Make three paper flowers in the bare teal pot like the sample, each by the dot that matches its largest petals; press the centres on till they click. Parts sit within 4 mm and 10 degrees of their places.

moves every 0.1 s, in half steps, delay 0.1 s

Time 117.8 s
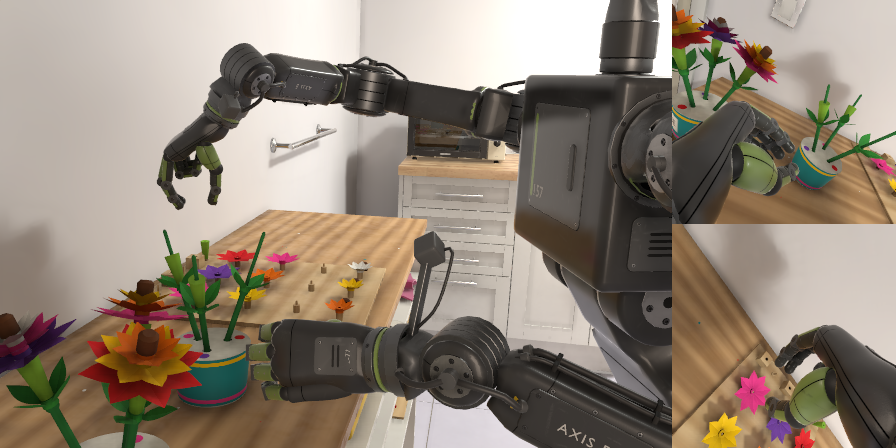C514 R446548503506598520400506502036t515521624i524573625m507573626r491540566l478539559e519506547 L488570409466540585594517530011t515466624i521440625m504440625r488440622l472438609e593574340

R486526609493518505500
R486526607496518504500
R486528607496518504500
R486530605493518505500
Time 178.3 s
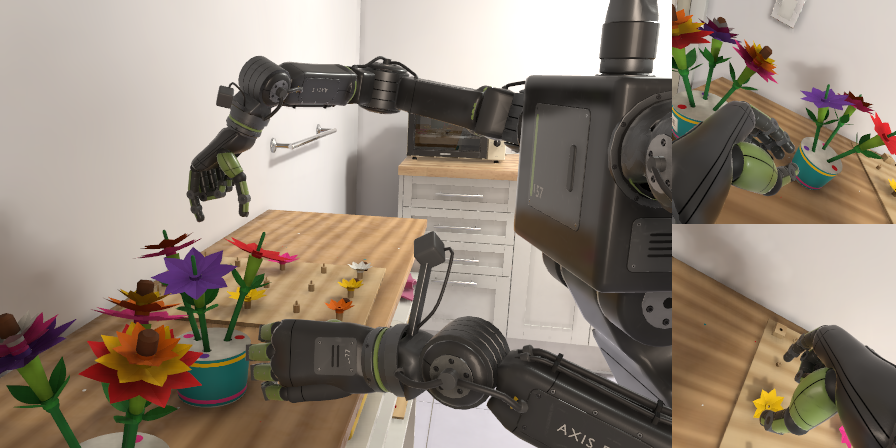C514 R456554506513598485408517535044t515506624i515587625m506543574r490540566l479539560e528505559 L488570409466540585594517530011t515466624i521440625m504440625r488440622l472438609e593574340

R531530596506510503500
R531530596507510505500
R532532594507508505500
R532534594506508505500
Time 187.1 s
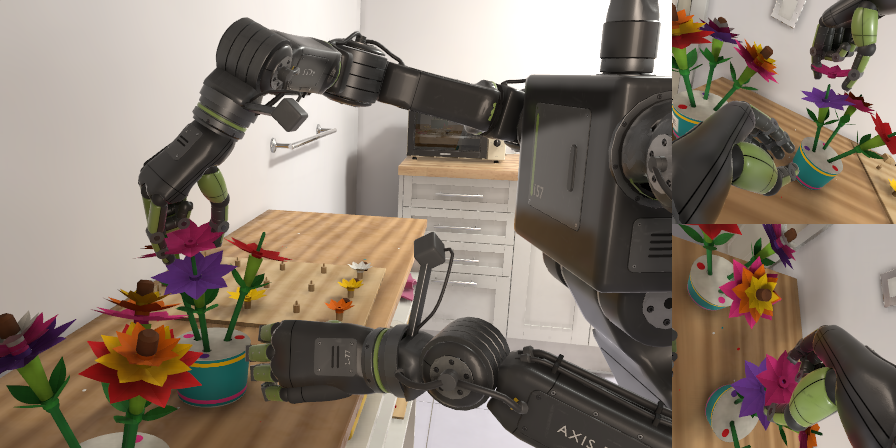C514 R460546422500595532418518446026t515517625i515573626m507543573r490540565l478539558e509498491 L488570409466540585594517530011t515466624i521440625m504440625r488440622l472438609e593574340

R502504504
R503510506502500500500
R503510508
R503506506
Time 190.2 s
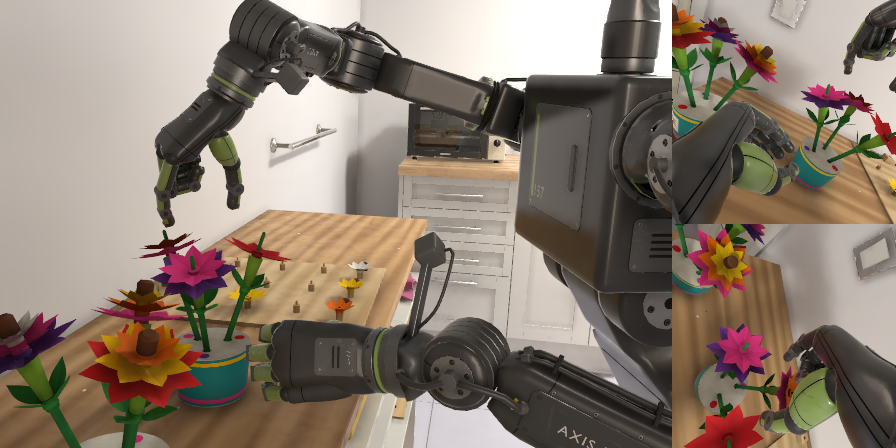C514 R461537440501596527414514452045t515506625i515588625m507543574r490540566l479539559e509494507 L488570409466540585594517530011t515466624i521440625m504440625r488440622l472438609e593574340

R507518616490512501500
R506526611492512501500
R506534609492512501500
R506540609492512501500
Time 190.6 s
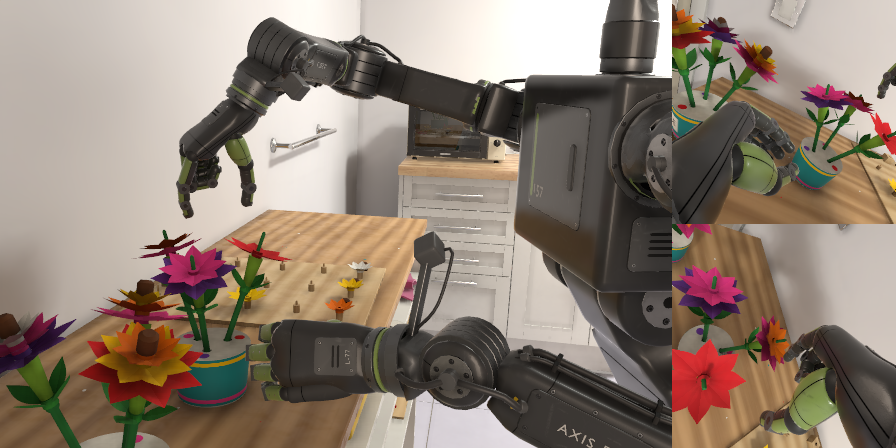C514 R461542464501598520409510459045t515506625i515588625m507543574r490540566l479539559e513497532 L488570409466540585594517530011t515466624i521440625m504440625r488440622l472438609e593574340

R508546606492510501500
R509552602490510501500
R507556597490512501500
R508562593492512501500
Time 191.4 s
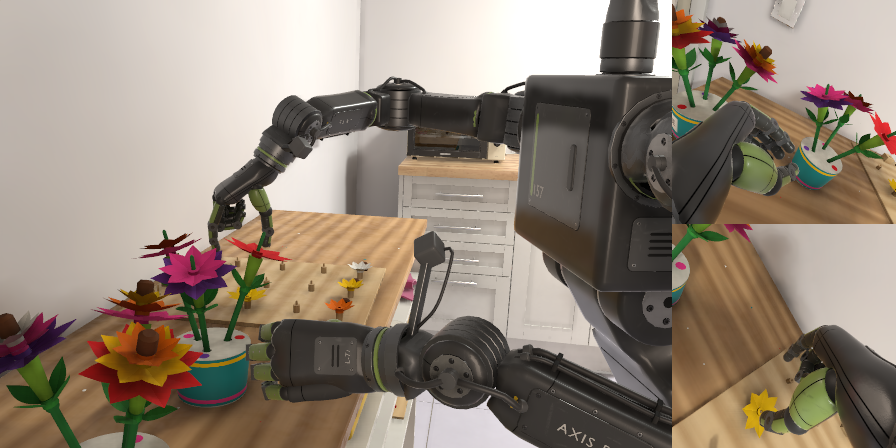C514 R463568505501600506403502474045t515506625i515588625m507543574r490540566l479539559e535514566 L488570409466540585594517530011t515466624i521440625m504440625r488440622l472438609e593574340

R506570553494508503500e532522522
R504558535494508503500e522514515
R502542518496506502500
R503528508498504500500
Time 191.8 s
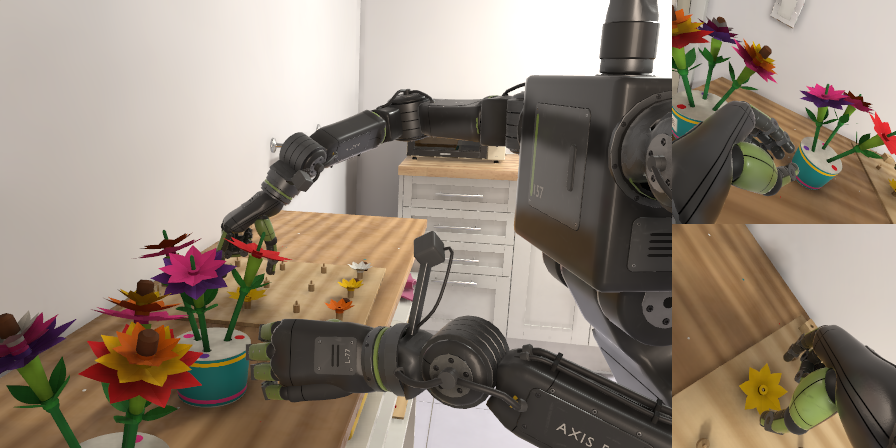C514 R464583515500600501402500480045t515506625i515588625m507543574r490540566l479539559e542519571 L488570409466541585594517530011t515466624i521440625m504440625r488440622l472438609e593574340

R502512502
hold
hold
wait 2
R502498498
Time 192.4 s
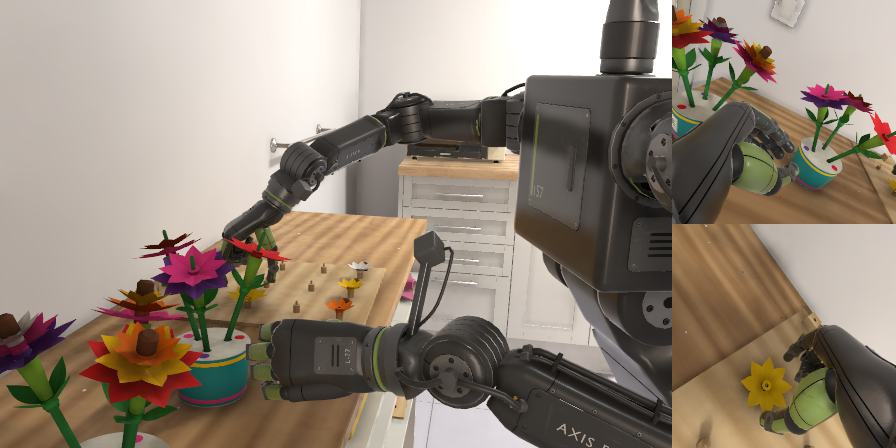C514 R464586516500600500402500481045t515506625i515588625m507543574r490540566l479539559e543520572 L488570409466540585594517530011t515466624i521440625m504440625r488440622l472438609e593574340

R500498496
hold
hold
hold
R502514498500502500500
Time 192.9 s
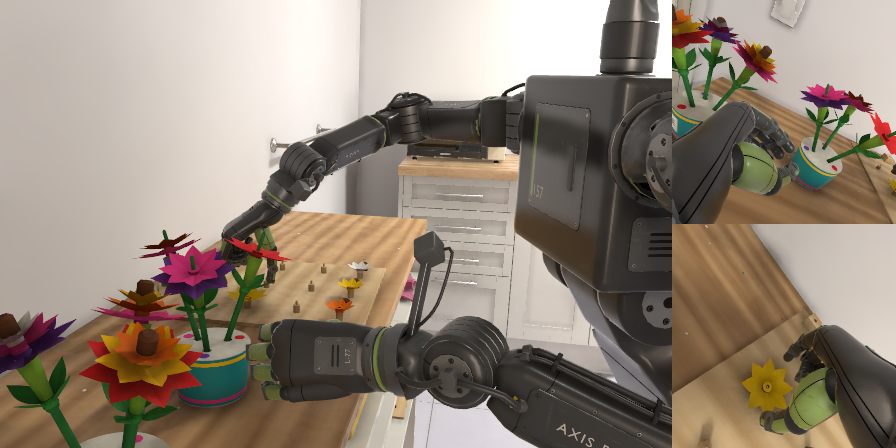C514 R464586515500600500402500481045t515506625i515588625m507543574r490540566l479539559e542521571 L488570409466540585594517530011t515466624i521440625m504440625r488440622l472438609e593574340

R502532498
R502538500
R502532500
R502524500
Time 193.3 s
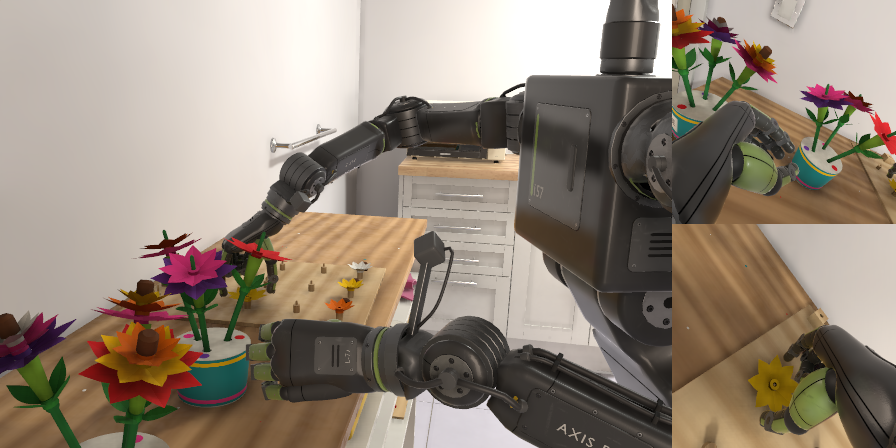C514 R464592515500600500402500482045t515506625i515588625m507543574r490540566l479539559e541523571 L488570409466540585594517530011t515466624i521440625m504440625r488440622l472438609e593574340

R502516500
R502508498
hold
hold
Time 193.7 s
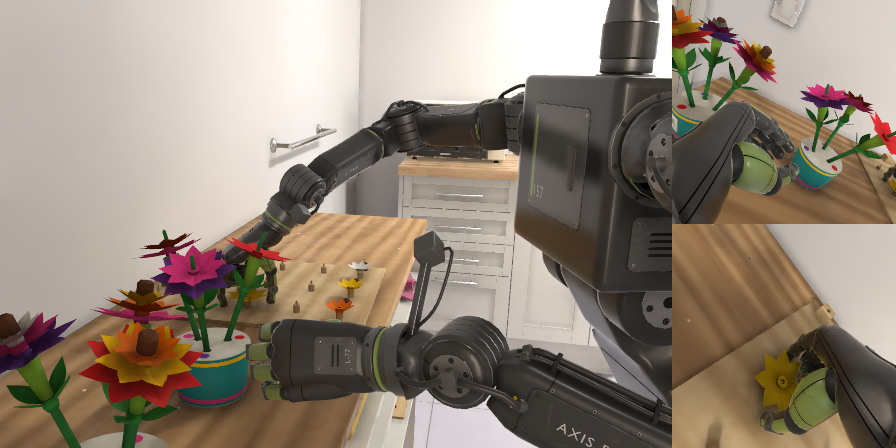C514 R464596515500600500402500482045t515506625i515588625m507543574r490540566l479539559e541524570 L488570409466540585594517530011t515466624i521440625m504440625r488440622l472438609e593574340

hold
Rt500511500i500488500
hold
Rt500510500i500490500
Rt500502500
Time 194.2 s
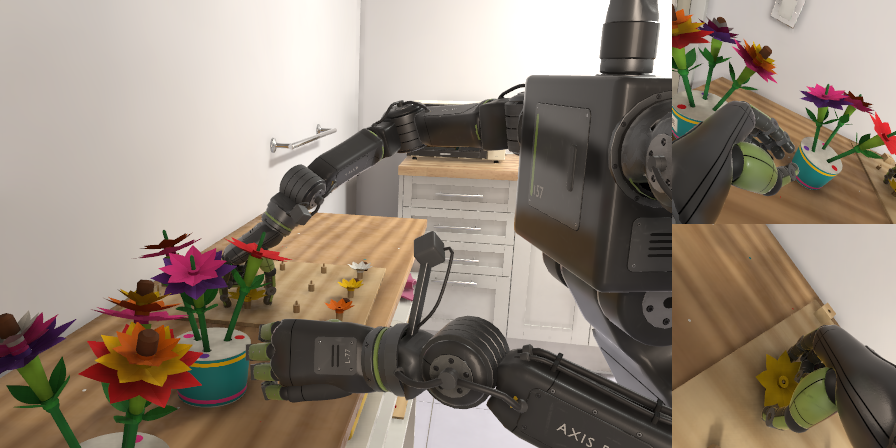C514 R464596515500600500402500482032t515513625i515578626m507543574r490540566l479539559e541524570 L488570409466540585594517530011t515466624i521440625m504440625r488440622l472438609e593574340

Rt500502500
Rt500502500
Ri500496499m500500499r500500499l500500499
R502498500i500495499m500500498r500500498l500500498
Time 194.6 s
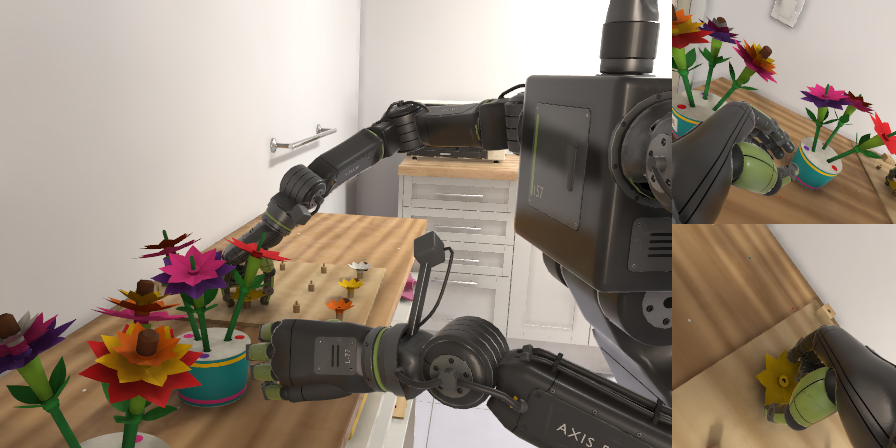C514 R464596515500600500402500482027t515517625i515575626m507543574r490540566l479539559e541524570 L488570409466540585594517530011t515466624i521440625m504440625r488440622l472438609e593574340

R502490500
R502474500500502502500t501503499m500500498r500501498
R505454489498504504500l500501499
R513438471495506506500
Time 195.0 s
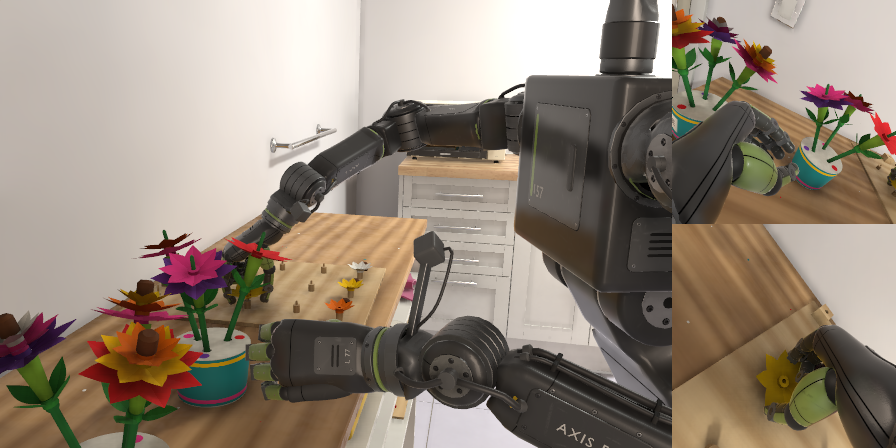C514 R464594515500600500402500483026t515517625i515572625m507543572r490540564l479539558e541524571 L488570409466540585594517530011t515466624i521440625m504440625r488440622l472438609e593574340

R519426454493510509500t500502500
R523424440493512511500
R524424430493512511500
R526428427491512511500
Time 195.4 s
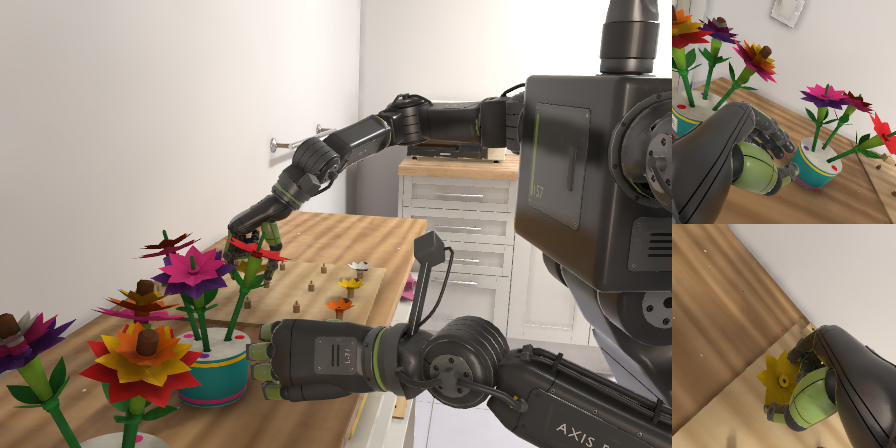C514 R467579506493600496401493489025t515518624i515572625m507543571r490541563l479540557e542521571 L488570409466540585594517530011t515466624i521440625m504440625r488440622l472438609e593574340

R527430425491512511500e466480478
R527432425493512511500
R527434423493512511500
R525436420491512511500
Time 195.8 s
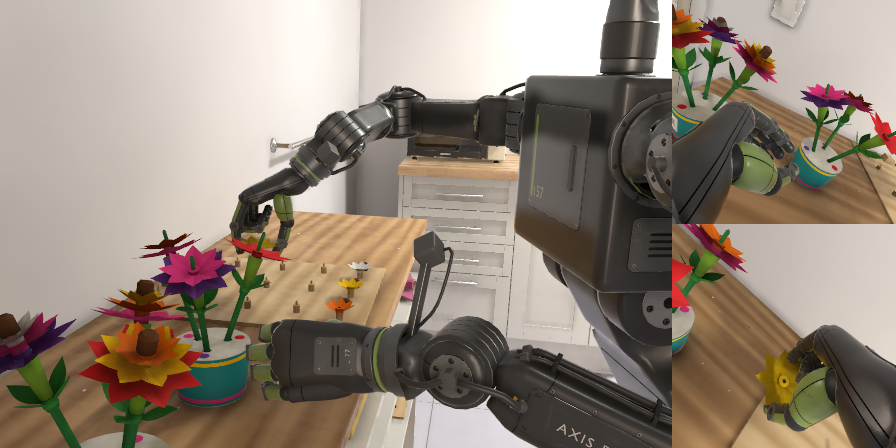C514 R472564490484598490401484499025t515518624i515572625m507543571r490541563l479540557e535517566 L488570409466540585594517530011t515466624i521440625m504440625r488440622l472438609e593574340

R525438418491512511500
R525440418493514511500
R526444416493514511500
R522450414493512511500
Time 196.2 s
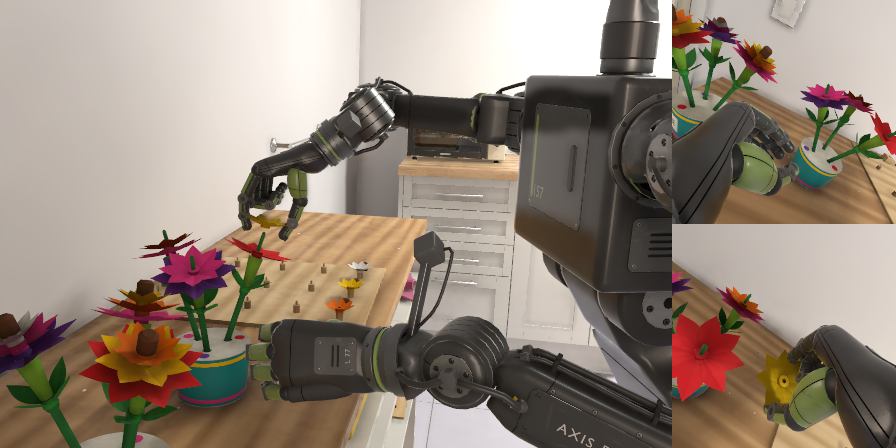C514 R477551472474596486404476510025t515518624i515572625m507543571r490541563l479540557e522514553 L488570409466540585594517530011t515466624i521440625m504440625r488440622l472438609e593574340

R517464423493510509500
R511480437493508507500
R505496456495506506500e478492447
R501510476497504506500e488494466
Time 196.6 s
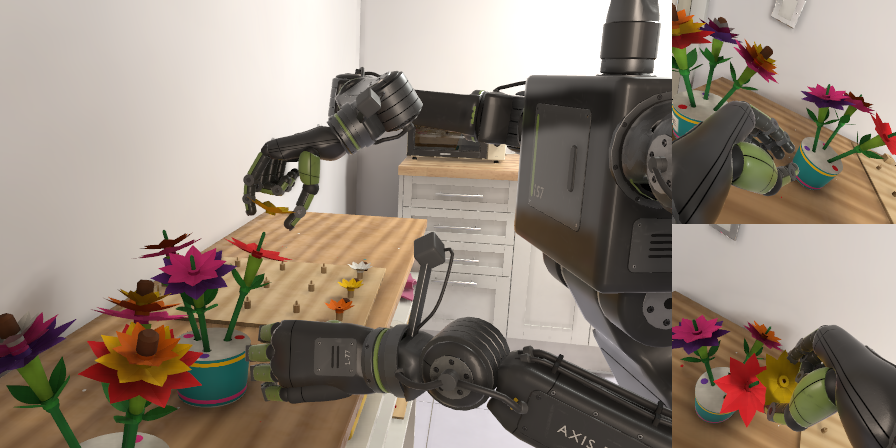C514 R480543455467593483407470519025t515518624i515572625m507543571r490541563l479540557e512510535 L488570409466540585594517530011t515466624i521440625m504440625r488440622l472438609e593574340

R499512490t499502500m500500499e495492487
Re498498496
R502500502
hold
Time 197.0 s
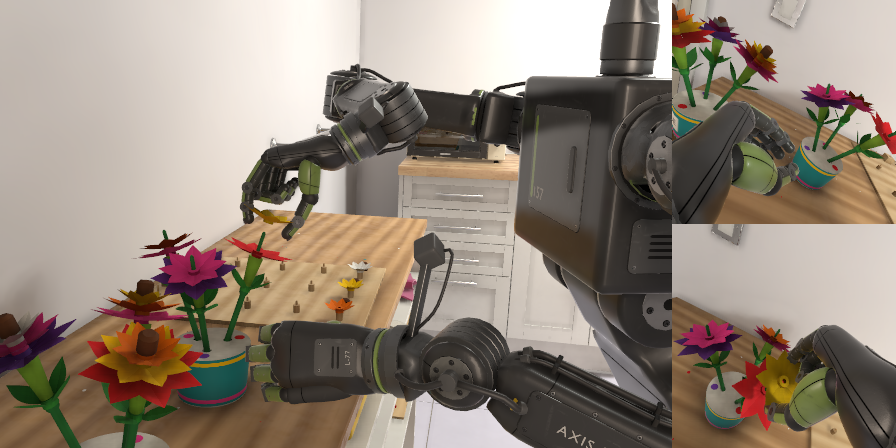C514 R479545451464592482408468521025t514517624i515572625m507543570r490541563l479540557e511509531 L488570409466540585594517530011t515466624i521440625m504440625r488440622l472438609e593574340

hold
hold
hold
R504498504
R503500506
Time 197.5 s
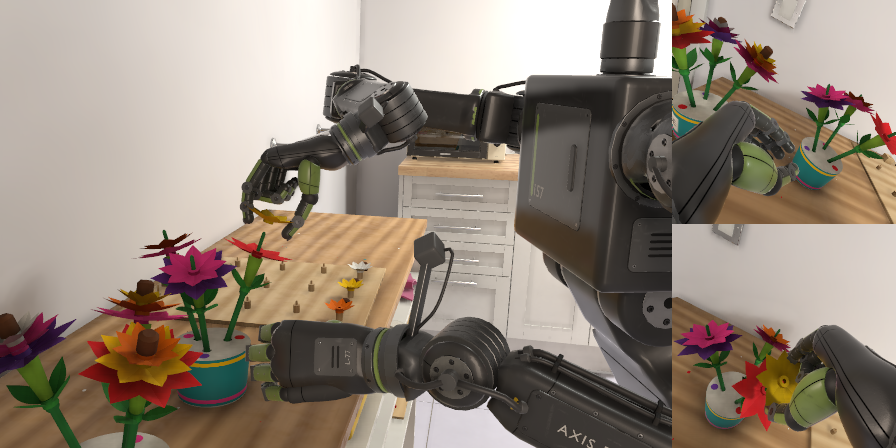C514 R479545451464592482408468521025t514517624i515572625m507543570r490541563l479540557e510509531 L488570409466540585594517530011t515466624i521440625m504440625r488440622l472438609e593574340

hold
R502498502
hold
R502498500
R498504500500500498500
R496510500
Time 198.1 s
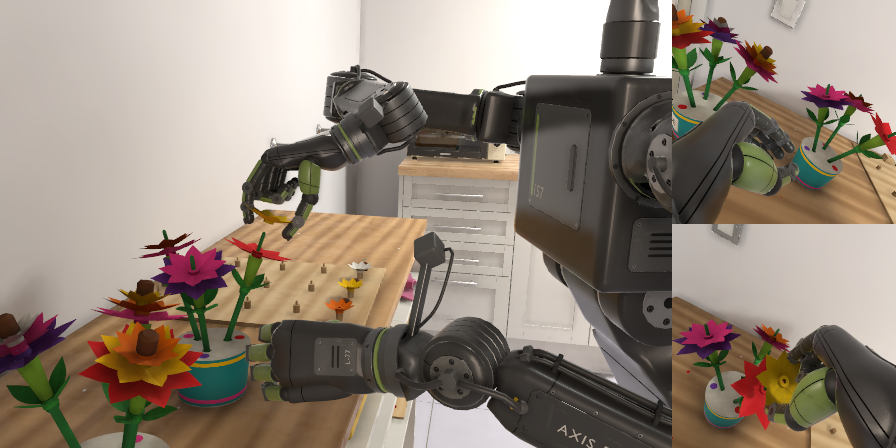C514 R479546452464592482408468521025t514517624i515572625m507543570r490541563l479540557e511509531 L488570409466540585594517530011t515466624i521440625m504440625r488440622l472438609e593574340

R496510500
R498506500
R500504500
R500506500
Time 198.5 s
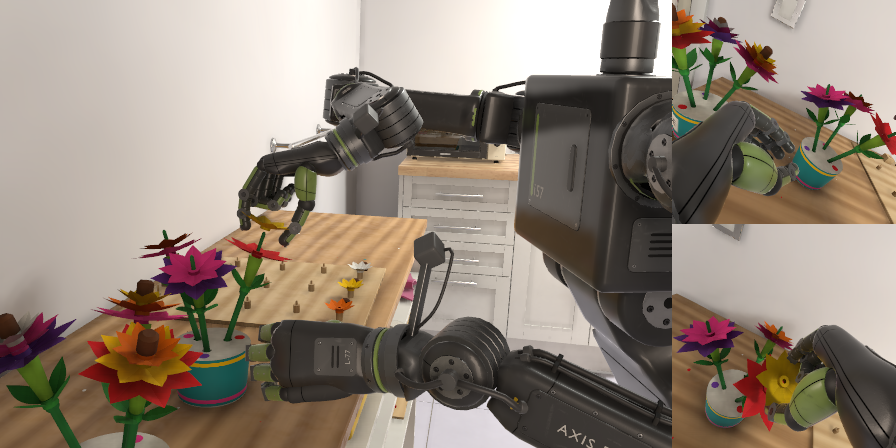C514 R478548451465592483407469521025t514517624i515572625m507543570r490541563l479540557e510510531 L488570409466540585594517530011t515466624i521440625m504440625r488440622l472438609e593574340

R498508500
R496510500
R496512500
R498510500
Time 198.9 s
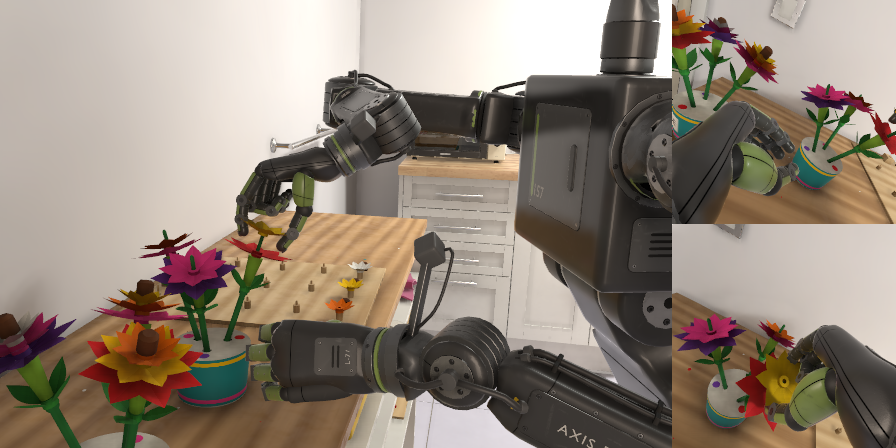C514 R477550451465592483407469521025t514517624i515572625m507543570r490541563l479540557e510511530 L488570409466540585594517530011t515466624i521440625m504440625r488440622l472438609e593574340

R500506500
hold
hold
hold
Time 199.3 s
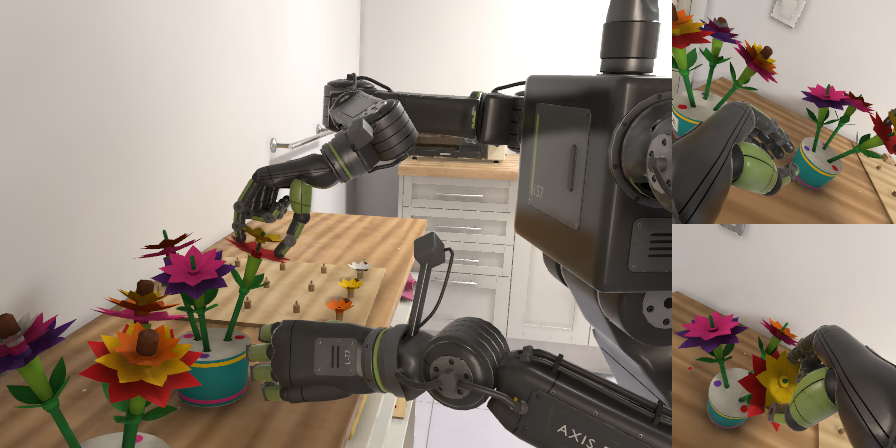C514 R477552450465592483407469521025t514517624i515572625m507543570r490541563l479540557e510512530 L488570409466540585594517530011t515466624i521440625m504440625r488440622l472438609e593574340

Rt500501500i500499500
Rt500499500i500499500
Rt500498500i500502500
Rt500496500i500505500
Rt500490500i500513500m500500501r500500501l500500501
R502498502t500486500i500516500m500500503r500500502
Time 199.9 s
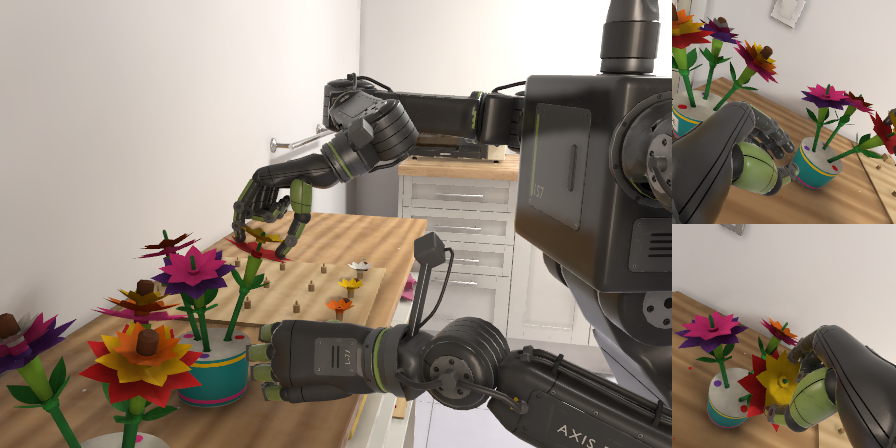C514 R477552450465592483407469521028t514516624i515574625m507543570r490541563l479540557e510512530 L488570409466540585594517530011t515466624i521440625m504440625r488440622l472438609e593574340

Rt501491500l500500502
Rt501498500i500503500m500500503r500500502
Rr500499501
Rt500502500l500499501
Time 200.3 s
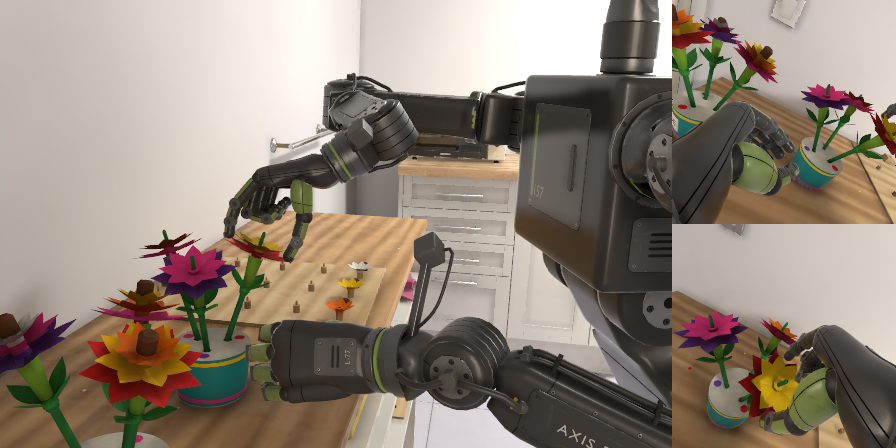C514 R477552450465592483407469521046t515505624i515589625m507543574r490541565l478540559e510512530 L488570409466540585594517530011t515466624i521440625m504440625r488440622l472438609e593574340

R506488505
R511472507
R517464524498506498500
R525472549499518494500e511468523
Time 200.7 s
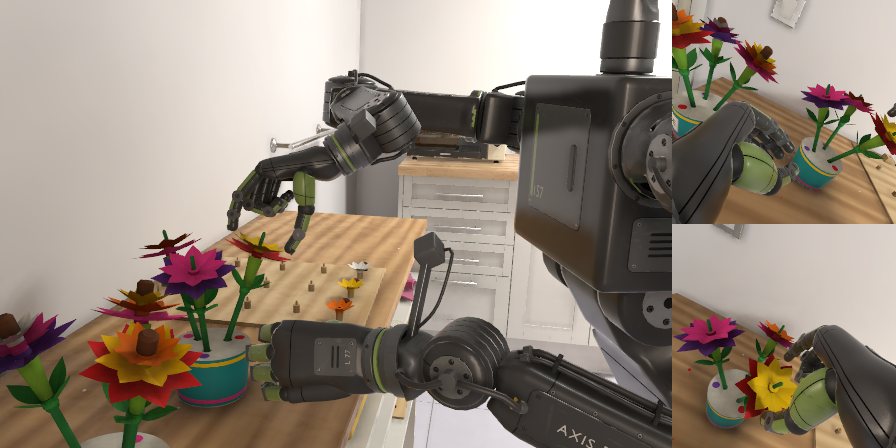C514 R478548451465592482407469522045t515506624i515588625m507543574r490540566l478539560e510511530 L488570409466540585594517530011t515466624i521440625m504440625r488440622l472438609e593574340

R526494573499528490500e520450534
R522522589499534488500r500500501e526448541
R517544595500536486500e525472543
R514552592500536486500e522492539
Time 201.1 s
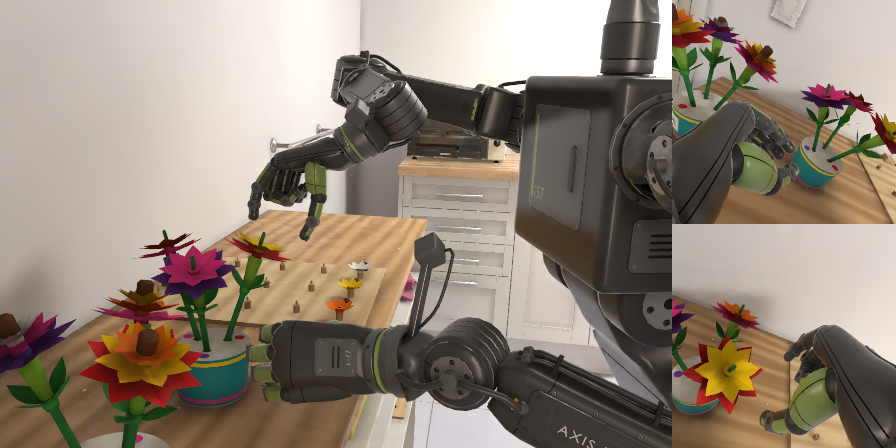C514 R483549467469594488412476541044t515506624i515588625m507543574r490540566l478539560e514502537 L488570409466540585594517530011t515466624i521440625m504440625r488440622l472438609e593574340

R510560590500538486500e518504534
R510560588499538488500e518516536
R512562586499536488500
R517562584500536486500
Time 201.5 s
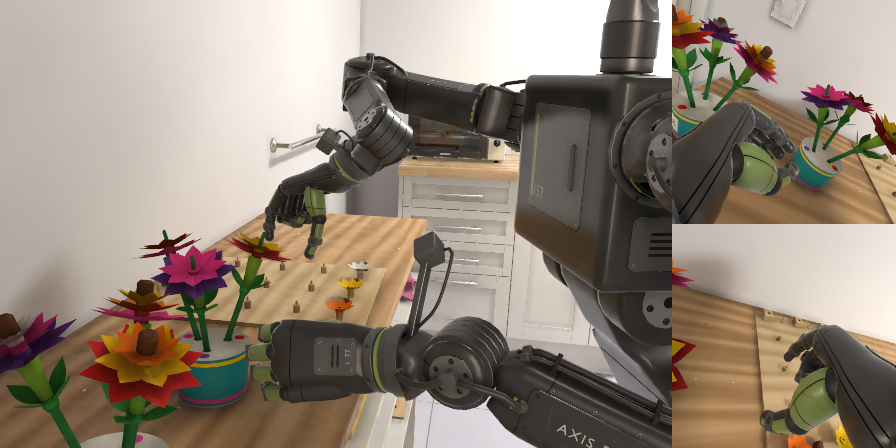C514 R485563487476597494425485564044t515506624i515588625m507543574r490540566l478539560e519503546 L488570409466540585594517530011t515466624i521440625m504440625r488440622l472438609e593574340

R521560583500538486500
R529558584500538486500
R537552583499536488500
R545546582499536488500
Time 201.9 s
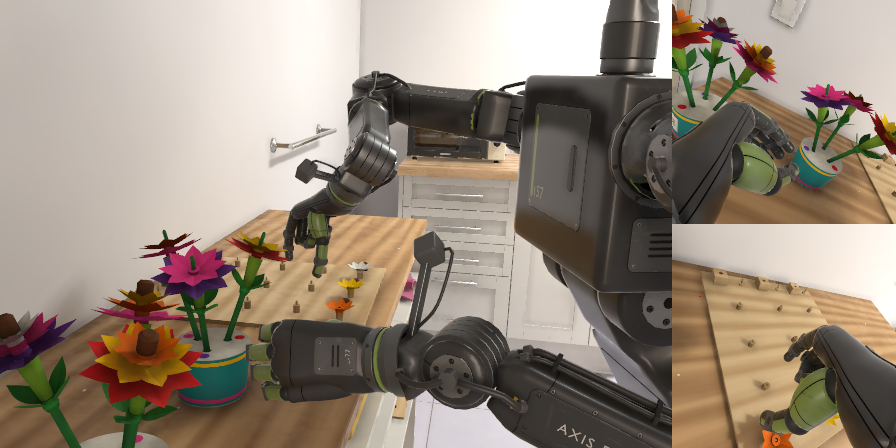C514 R490576505485599499444493583044t515506624i515588625m507543574r490540566l478539560e524511555 L488570409466540585594517530011t515466624i521440625m504440625r488440622l472438609e593574340

R553538580499536488500
R562530577499536488500
R563520567499534488500
R556512555499528490500
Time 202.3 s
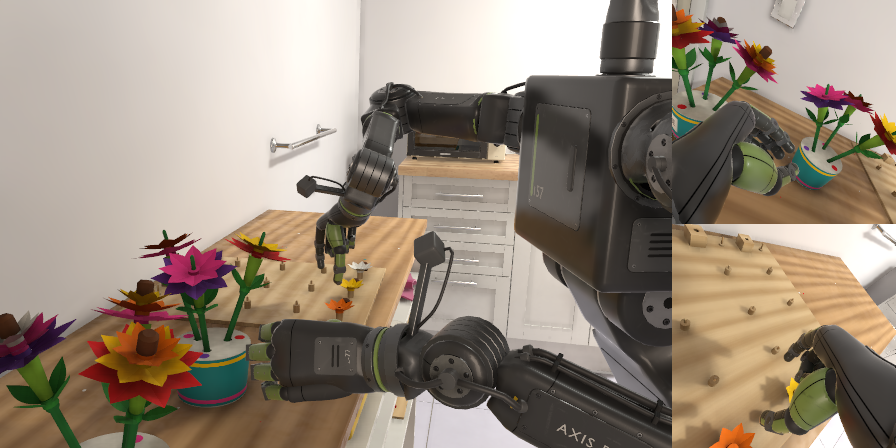C514 R502584522494600501467498595044t515506624i515588625m507543574r490540566l478539560e534516565 L488570409466540585594517530011t515466624i521440625m504440625r488440622l472438609e593574340

R544504539499520492500
R531500526501514494500
R519500514500508496500
hold
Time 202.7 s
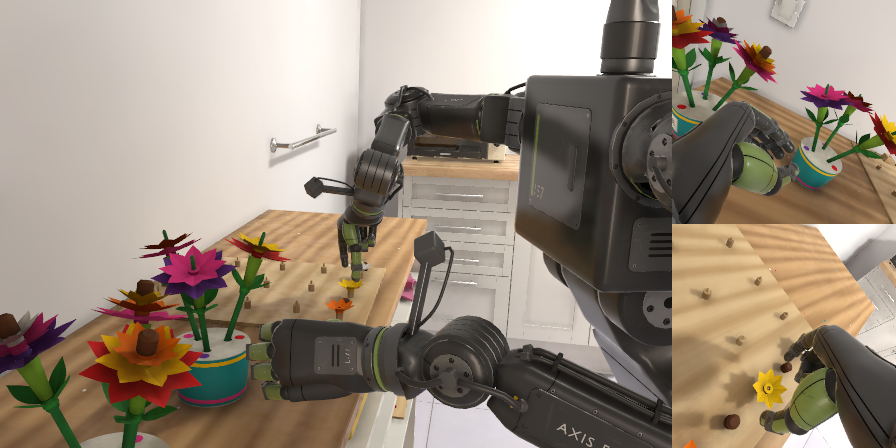C514 R511586530500600500481500598044t515506624i515588625m507543574r490540566l478539560e542517571 L488570409466540585594517530011t515466624i521440625m504440625r488440622l472438609e593574340

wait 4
R502498498
hold
R502498498
hold
hold
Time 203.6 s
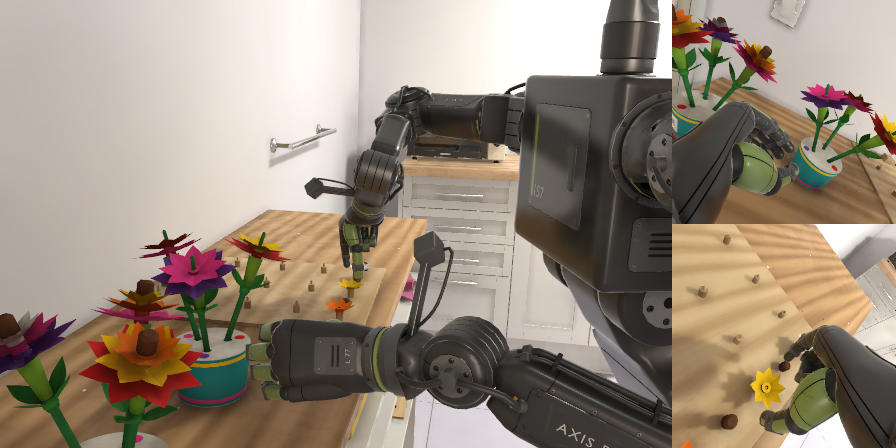C514 R511586530500600500481500598044t515506624i515588625m507543574r490540566l478539560e542517572 L488570409466540585594517530011t515466624i521440625m504440625r488440622l472438609e593574340

R502516498500502500500t500504500i500494500
R502532498e489504495
R502538498t500504500i500494500e489506495
R500532500t500504500
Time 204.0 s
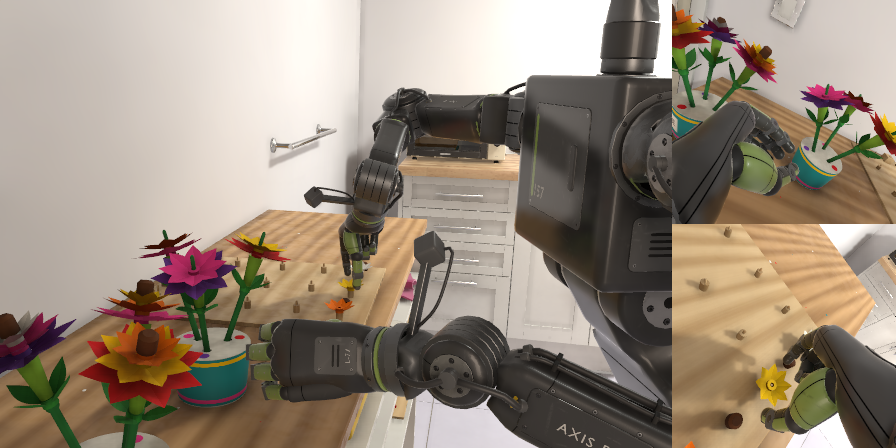C514 R511591530500600500482500598039t515509624i515583625m507543574r490540566l478539560e541518571 L488570409466540585594517530011t515466624i521440625m504440625r488440622l472438609e593574340

R502524500t500499500
R502516500t500502500i500497500m500500499r500500498l501500499
R502508500t500502500i500499500m500501500r499500500l501500500
Ri500497500m500500499r500500499l500500499
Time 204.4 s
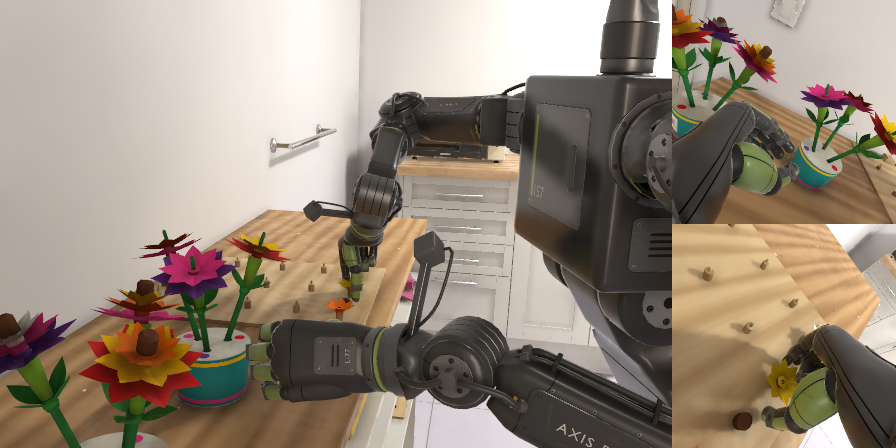C514 R511596530500600500482500598035t515511624i515579625m507543574r490540566l479539559e540520570 L488570409466540585594517530011t515466624i521440625m504440625r488440622l472438609e593574340

Ri500501500m500500501r500500501l500500501
hold
Rt500505500i500494500
Rt500512500i500489500
Rt500508500i500493500
Rt500501500i501500500m500500499r500500499l500500499
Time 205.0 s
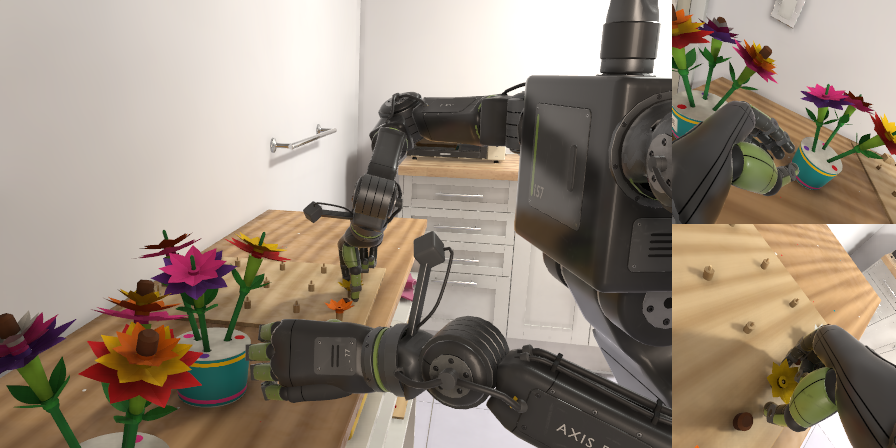C514 R511596530500600500482500598026t515518624i515574625m507543574r490540566l479539560e540520570 L488570409466540585594517530011t515466624i521440625m504440625r488440622l472438609e593574340

Rt500502500i500497500m499500500
Rt500504500i500497500
hold
Rt500502500m500500499
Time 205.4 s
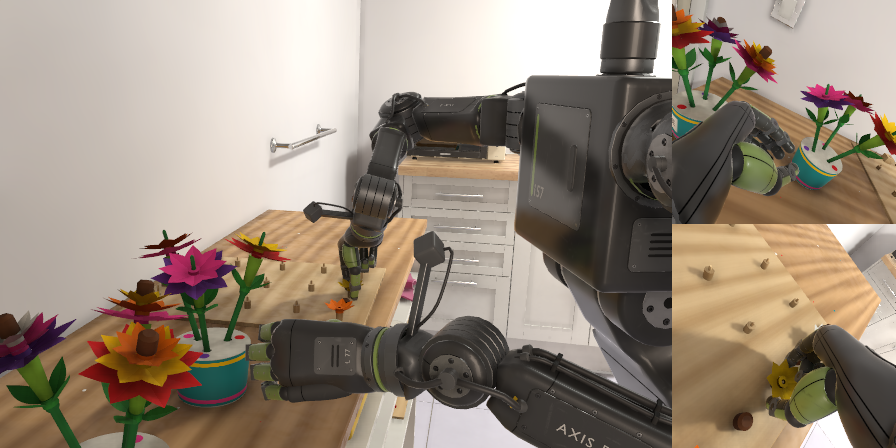C514 R511596530500600500482500598018t515523624i515569625m506543574r490540566l478539559e540520570 L488570409466540585594517530011t515466624i521440625m504440625r488440622l472438609e593574340

R502496498i500501500m500501500r500500501
R502480498t500501500i500499500r500501500
R498462496498496500500m500500499r500501499
R480448480496486500500
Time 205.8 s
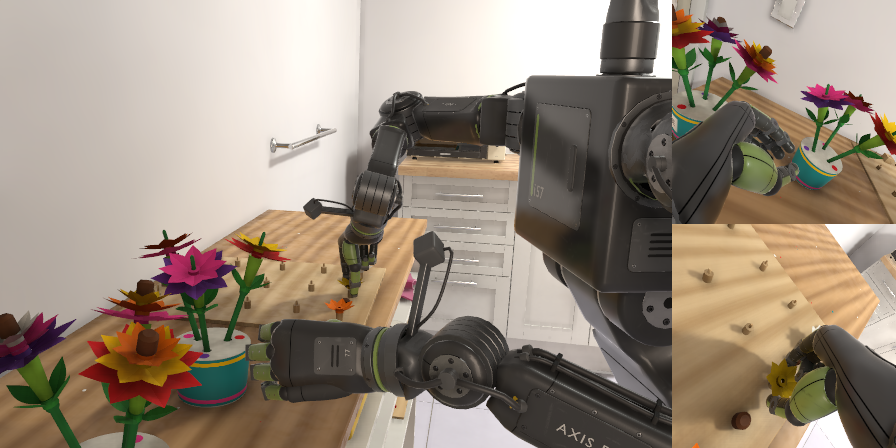C514 R511594530500600500482500598017t515525625i515570625m506544574r490540566l478539559e540520570 L488570409466540585594517530011t515466624i521440625m504440625r488440622l472438609e593574340

R460440461492478497500t500502500m500500501r500499500
R446436446490472497500m500500501
R439438437490468497500m500501500
R435440434490466497500i500498500m500500499r500501499l500500499
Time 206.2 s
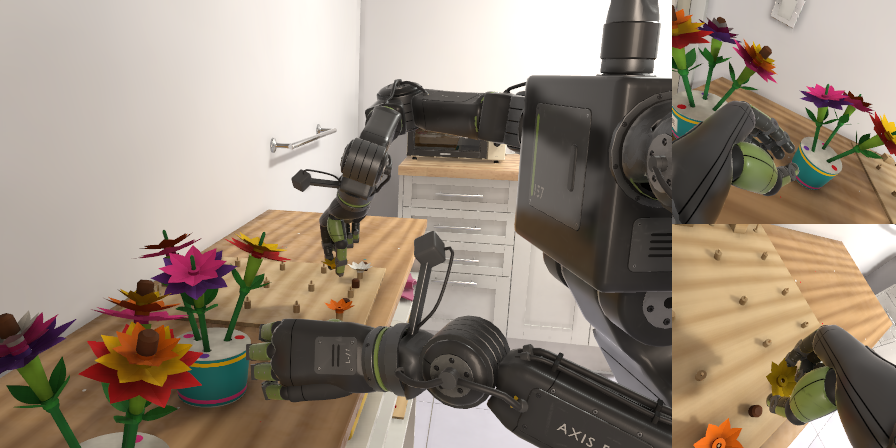C514 R501581520503600494465506594015t515526625i515569625m506543574r490540565l478539559e537514568 L488570409466540585594517530011t515466624i521440625m504440625r488440622l472438609e593574340

R435442434488468497500
R435444432488468497500
R433446430490468497500i500499500
R431448430490466497500e463470454
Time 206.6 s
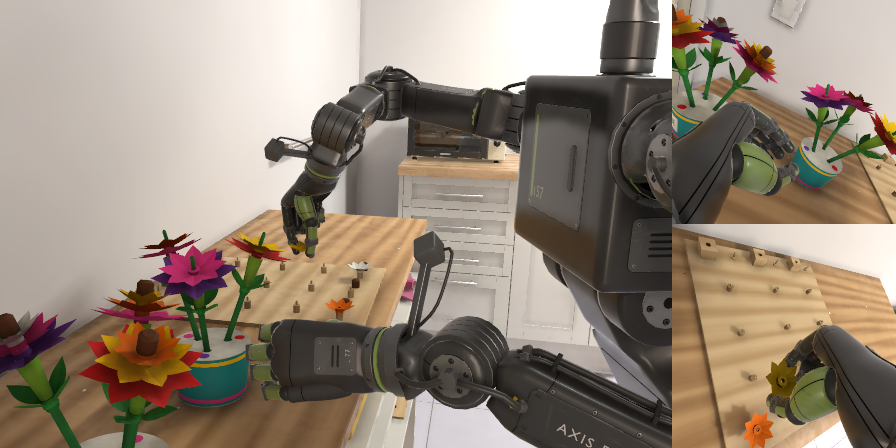C514 R487569505508599488444514581015t515526625i515569626m506543573r490541564l478539558e530508561 L488570409466540585594517530011t515466624i521440625m504440625r488440622l472438609e593574340

R431450430488466497500
R431450430488468497500
R434452428488468497500
R434452428488468497500
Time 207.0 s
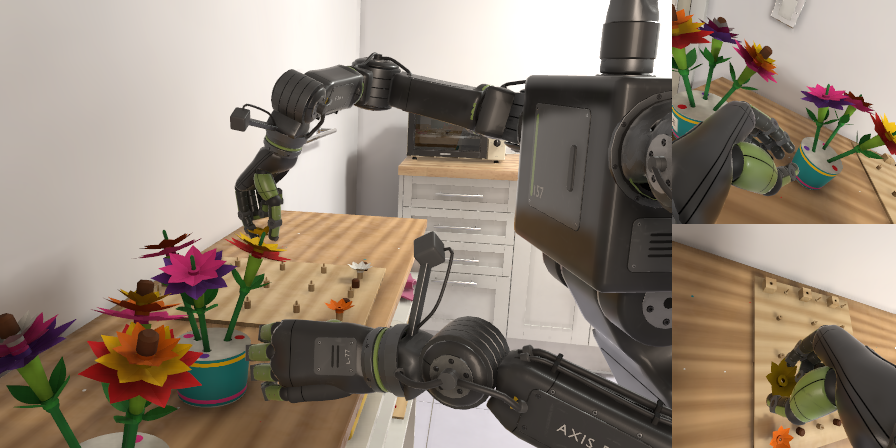C514 R472558490515597483426522564015t515526625i515569626m506543573r490541564l478539558e522503550 L488570409466540585594517530011t515466624i521440625m504440625r488440622l472438609e593574340

R432454428488468497500
R432458426488468499500
R432460424488468499500
R432464422490468497500
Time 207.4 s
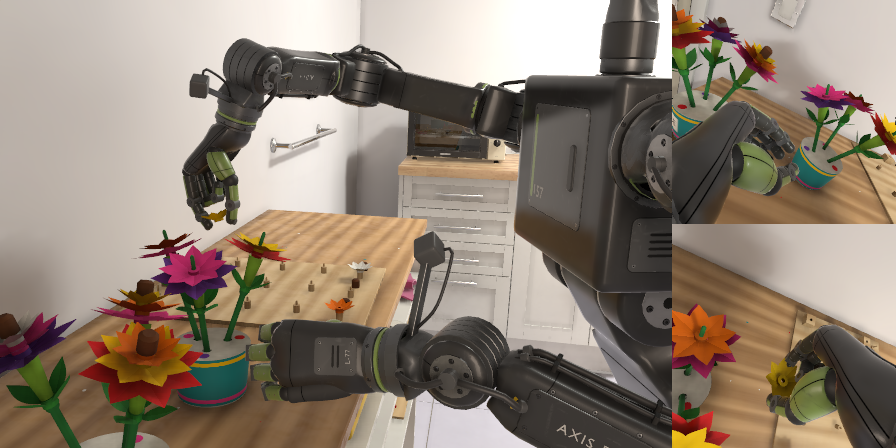C514 R457549473522595480414529542015t515526625i515569626m506543573r490541564l478539558e514501537 L488570409466540585594517530011t515466624i521440625m504440625r488440622l472438609e593574340

R436470424490468497500
R449482434490474499500
R463496450492482499500
R482506468496488500500
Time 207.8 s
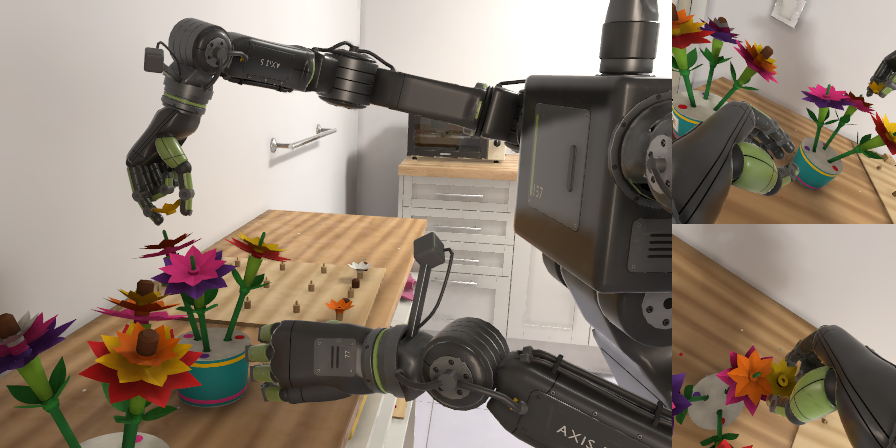C514 R445543458529593479408534521015t515526625i515569626m506543573r490541564l478539558e509501519 L488570409466540585594517530011t515466624i521440625m504440625r488440622l472438609e593574340

R496514483496492502500
R501510494498496502500
hold
hold
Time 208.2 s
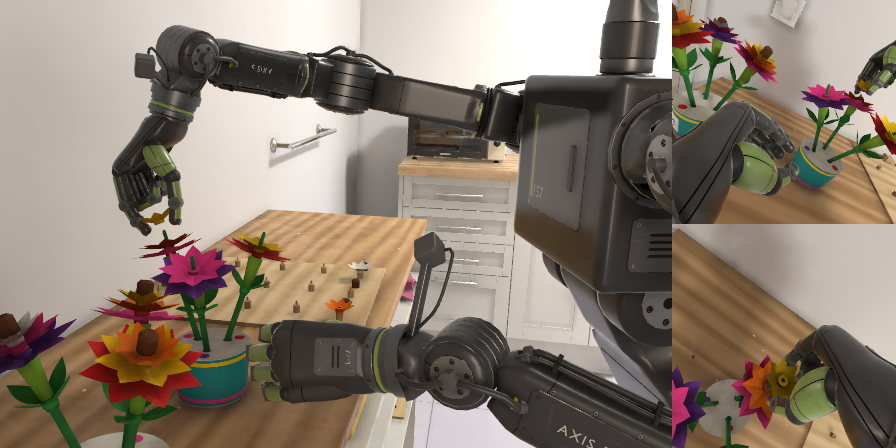C514 R443546454531593479407534515015t515526625i515569626m506543573r490541564l478539558e507503513 L488570409466540585594517530011t515466624i521440625m504440625r488440622l472438609e593574340

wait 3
R504498504
R503498506
hold
hold
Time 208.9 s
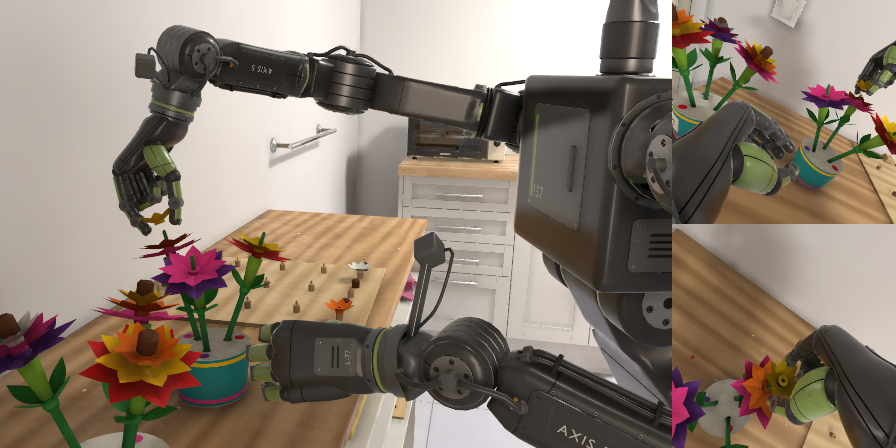C514 R443546454530593479407534516015t515526625i515569626m506543573r490541564l478539558e507503513 L488570409466540585594517530011t515466624i521440625m504440625r488440622l472438609e593574340

hold
R506498501499500506500
R508498499497502510500
R510498501497504510500
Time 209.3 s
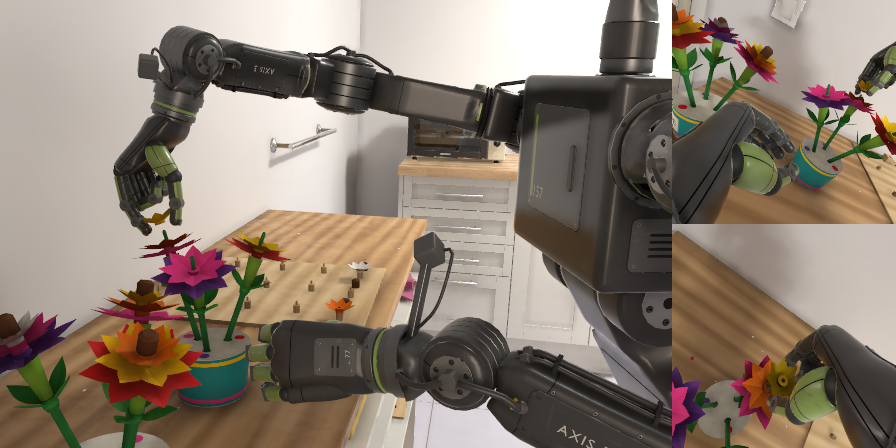C514 R444546454528594479406531516015t515526625i515569626m506543573r490541564l478539558e508503514 L488570409466540585594517530011t515466624i521440625m504440625r488440622l472438609e593574340

R508498501499502508500
R506500501
R504504500500500502500
R504506500
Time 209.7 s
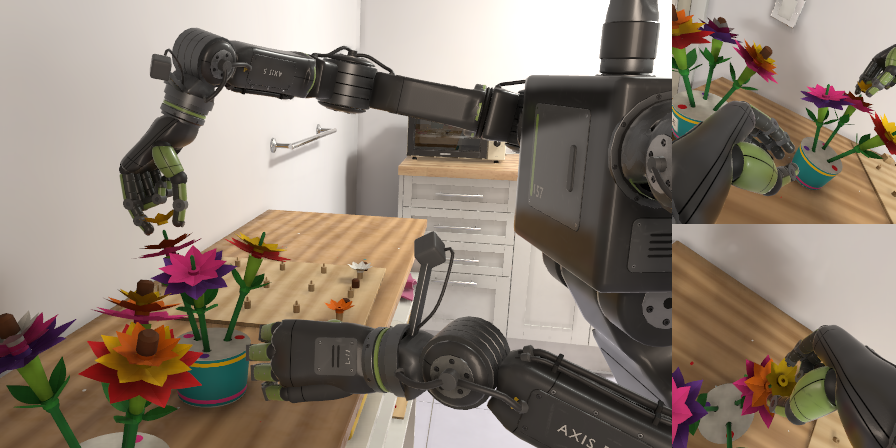C514 R444546453523595478405527517015t515526625i515569626m506543573r490541564l478539558e508502518 L488570409466540585594517530011t515466624i521440625m504440625r488440622l472438609e593574340

R504504500
R506504501
R506506501
R506508501
